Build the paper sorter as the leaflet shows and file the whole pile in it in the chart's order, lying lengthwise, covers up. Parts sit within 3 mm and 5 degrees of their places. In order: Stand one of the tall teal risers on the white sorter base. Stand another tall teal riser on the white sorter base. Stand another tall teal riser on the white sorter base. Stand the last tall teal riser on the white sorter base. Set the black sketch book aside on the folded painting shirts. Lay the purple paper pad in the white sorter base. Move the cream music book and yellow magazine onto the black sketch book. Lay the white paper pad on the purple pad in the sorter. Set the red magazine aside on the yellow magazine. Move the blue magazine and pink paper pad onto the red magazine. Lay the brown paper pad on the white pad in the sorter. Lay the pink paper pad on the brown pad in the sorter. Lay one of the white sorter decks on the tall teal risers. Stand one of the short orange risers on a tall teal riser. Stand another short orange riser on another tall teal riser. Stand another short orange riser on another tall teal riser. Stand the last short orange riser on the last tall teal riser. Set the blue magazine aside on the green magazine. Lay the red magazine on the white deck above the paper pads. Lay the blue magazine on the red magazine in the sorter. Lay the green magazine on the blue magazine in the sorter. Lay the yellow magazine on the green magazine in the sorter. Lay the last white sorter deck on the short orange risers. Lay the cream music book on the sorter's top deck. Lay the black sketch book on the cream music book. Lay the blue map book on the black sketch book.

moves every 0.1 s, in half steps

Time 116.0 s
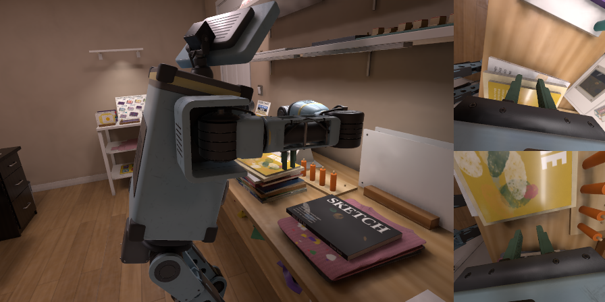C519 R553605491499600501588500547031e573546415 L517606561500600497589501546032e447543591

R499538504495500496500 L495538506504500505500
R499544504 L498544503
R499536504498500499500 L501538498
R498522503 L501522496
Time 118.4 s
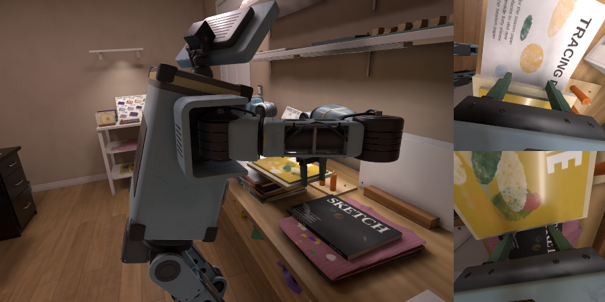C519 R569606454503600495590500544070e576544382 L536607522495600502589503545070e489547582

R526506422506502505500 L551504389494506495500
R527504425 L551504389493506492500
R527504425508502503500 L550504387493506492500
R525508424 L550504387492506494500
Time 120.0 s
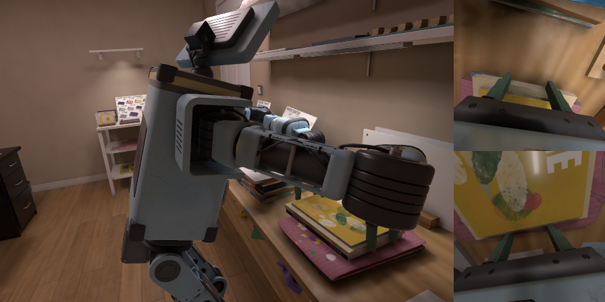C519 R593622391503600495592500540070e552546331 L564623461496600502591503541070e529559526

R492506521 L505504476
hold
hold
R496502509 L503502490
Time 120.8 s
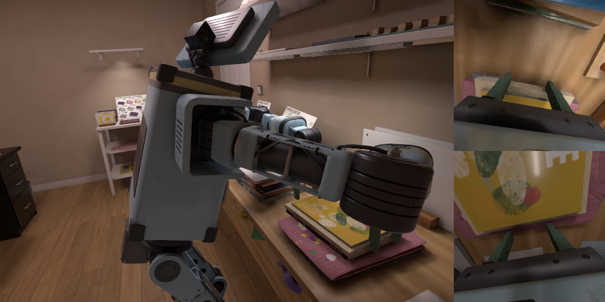C519 R594620389501600498591500541070e551546329 L563621463498600499592502540070e529559530

R502462494 L498464509500500500500
R500454500 L497456510
R494454508500500500460 L491452518500500500460e499468522
R486458529 L481458538
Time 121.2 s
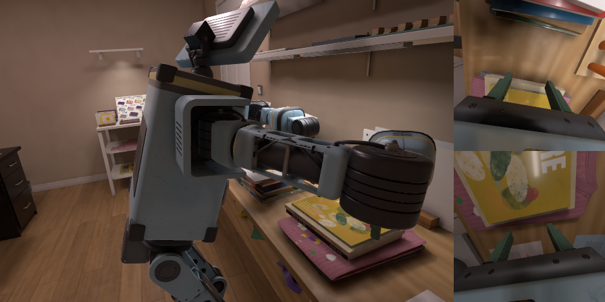C519 R594612390501600498591499541070e550544328 L562613465498600499592502540068e528554533

R474466551 L474466561
R465480574500500503500e533494532 L467480580500502500500
R459490587e542494544 L461488591
R455496594500502500500 L458496596
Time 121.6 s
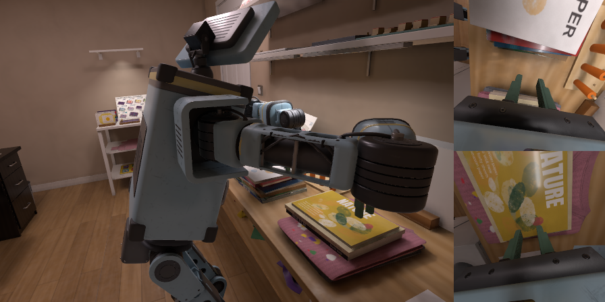C519 R585607407501600499592500540030e556542335 L554607484499600499592501539030e522551550

R455496594500502500500 L458498596499502502500
R455498594 L459500594
R455500594 L459498594e429488577
R453500595502502501500 L459500594500502500500
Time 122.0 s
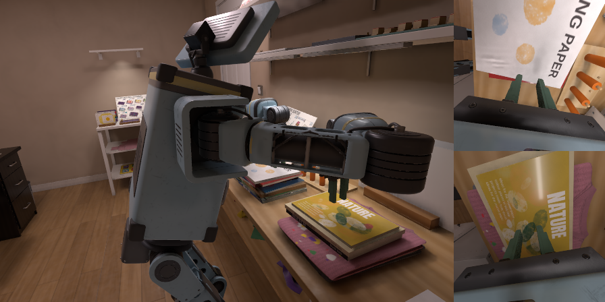C519 R575606428500600499592500539030e566544350 L544607505499600498592502538030e507550568

R453500595e539502587 L459500597
R455502594e536502592 L458502596502502501500
R456502595e529504594 L459500594
R456502595502502501500 L459502594500502500500
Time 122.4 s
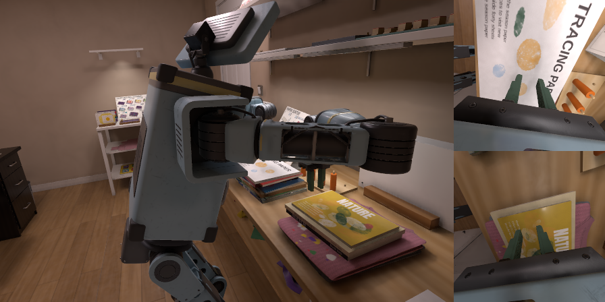C519 R565606449500600500592500538030e574545370 L535607526499600498593501537030e488548582

R456502595 L459502594
R455504594 L458504596
R456502595 L459504597500502500500
R456504595503502500500e496504602 L459506594
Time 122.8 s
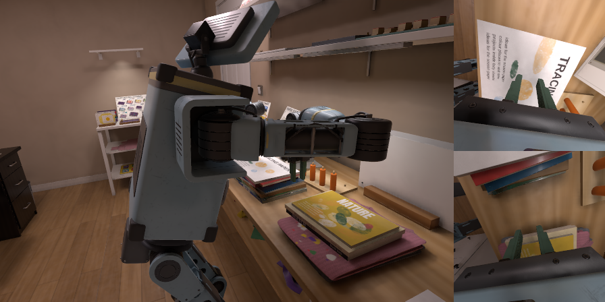C519 R555607470499600500593501537030e576547392 L526608547500600497593501535030e465546590

R457506593 L460506593
R461504586 L463504585
R465504574 L467504573499502502500
R473504555 L476502555
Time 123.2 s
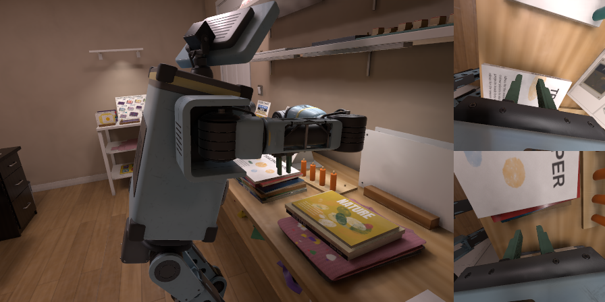C519 R547608487499600501593500537030e573548412 L518609564500600496594502535030e448545591

R484504535 L484502538
R492502517 L493500520
hold
L501500498
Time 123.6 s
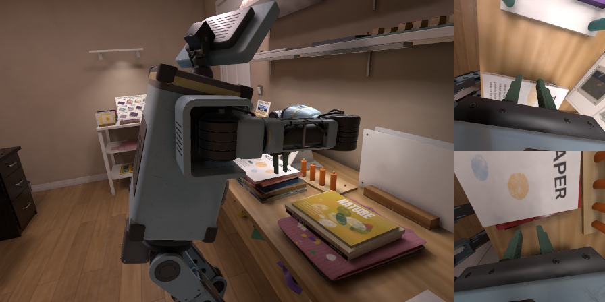C519 R545609491499600501593500537030e571549417 L516609568500600497594501535030e444544591

hold
hold
hold
R502518501496502499540 L499518502504498501540
R502534501494504498500 L500536503508498503500
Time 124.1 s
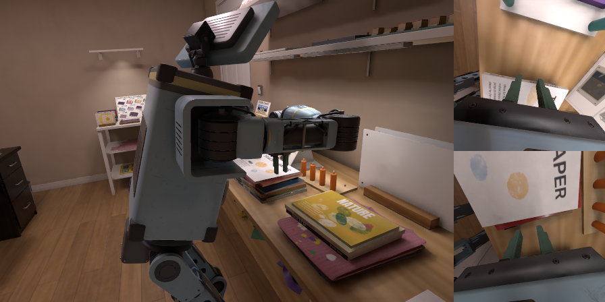C519 R545610491500600500593500536037e571550418 L516610568499600498594501535036e445544591

R499540502 L502540501
R499534504498502499500 L502534497e510502500
R499520504 L501520496
R498506506 L502506494
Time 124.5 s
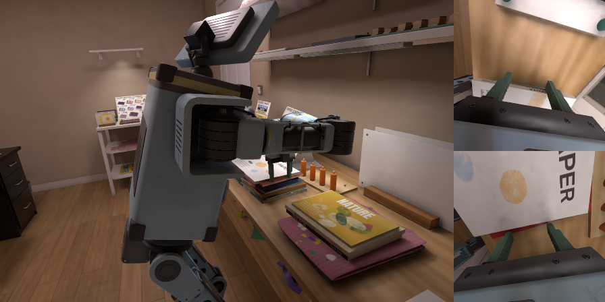C519 R545617492500600498594500535070e570553420 L517617568498600500593502535070e447546591

R494502511 L503502490
R492500517 L505500484
R494498515 L506500482
R495498516 L506500482498500499500
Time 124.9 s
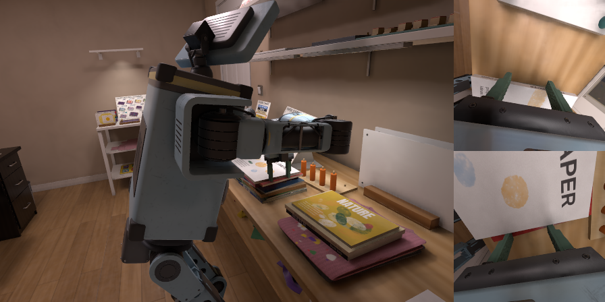C519 R544617493501600497594500535070e569553422 L517618566498600501593502536071e449546591

R494498518
L507500480
hold
hold
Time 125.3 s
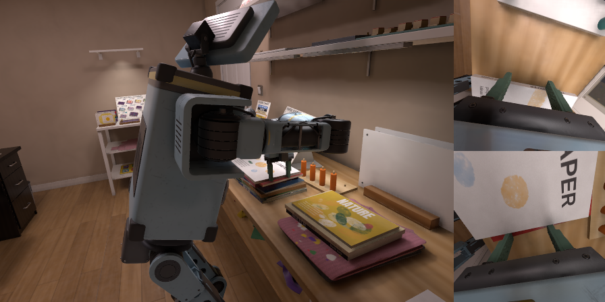C519 R545617493501600495594500535070e568553423 L517618566497600502593502537071e449546591

R492484517506500502500 L507484480
R492466517e504478505 L509466482
R491444518 L512448484495504496500
R491434518509504502500 L518438486495508496500
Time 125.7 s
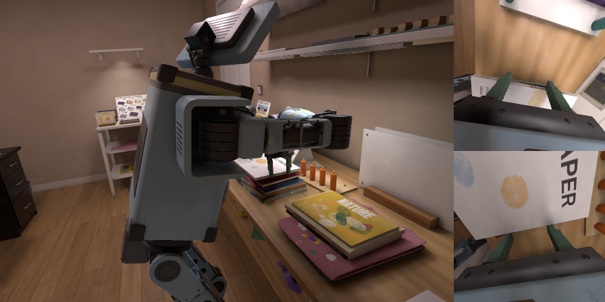C519 R545612493502600495594500535070e569549423 L518612566497600503593502536071e449545591

R496428522509510502500 L536430495494512498500
R502430527506514502500 L554432501494518498500
R512436531506516502500 L570440507494520498500e554482498
R518446536508518503500 L578450509494522498500e566482495
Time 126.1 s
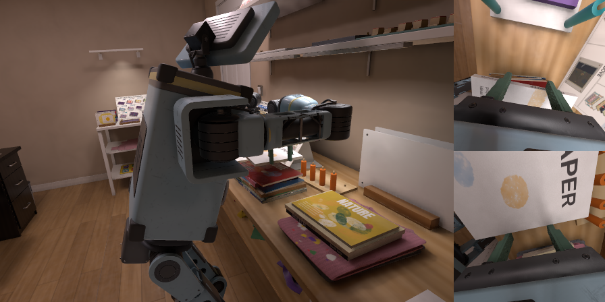C519 R546599495502600494596500527070e569542424 L525600570498600503596501528071e456542591

R521458536509516502500 L576460505496520499500
R520466533509514502500 L568470499494518498500
R514476528509512502500 L553480493493514500500
R509484524509508502500 L540486487494512498500
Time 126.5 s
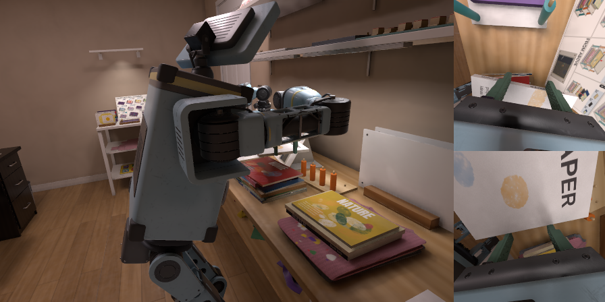C519 R552592499500600494599501514070e568540426 L541592576498600503599502516071e468540590

L523492482
R498490519508502499500
hold
hold
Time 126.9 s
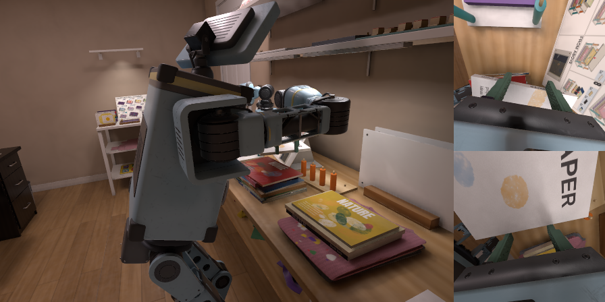C519 R553591499501600494599500512070e568539426 L543592576498600504599501514071e470540589

L504496478493504500500
hold
B501502502
B501506505
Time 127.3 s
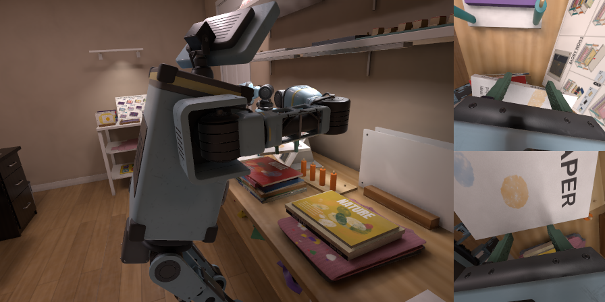C519 R553591500500600495599500513070e568539427 L543591577498600503599501514071e470540590

B502511509
B503516513
R494494521 B504520516
B504523519
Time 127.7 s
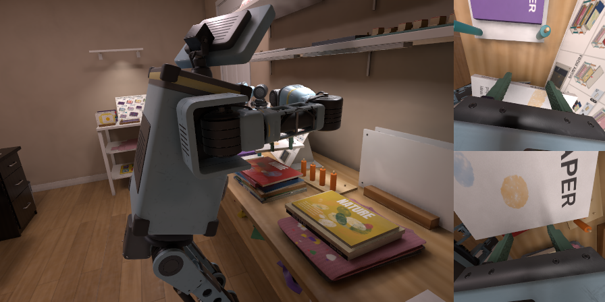C519 R550591509501600495599500516070e568539437 L537592586498600503598501518071e463540596

B505526522
L504498478 B506529524
B506532526
B506534528
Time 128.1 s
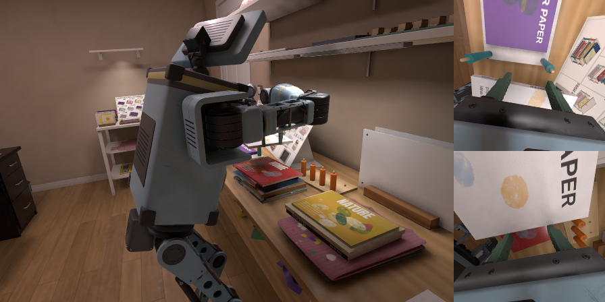C519 R542591531501600495597500524070e566539458 L522592606498600503597501526071e450540609

B506536530
B507537531
B507537531
B507537531
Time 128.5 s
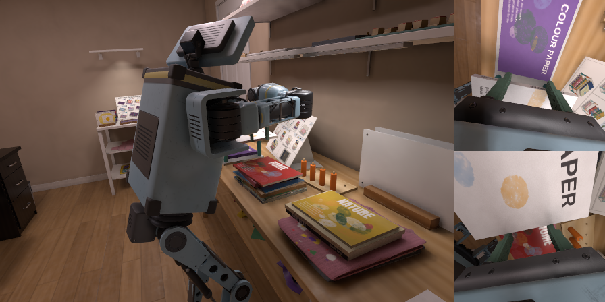C519 R530591554502600495594500534070e561539483 L504592628498600503594501535071e432540623

B506537530
B506536530
B506534529
B506532527
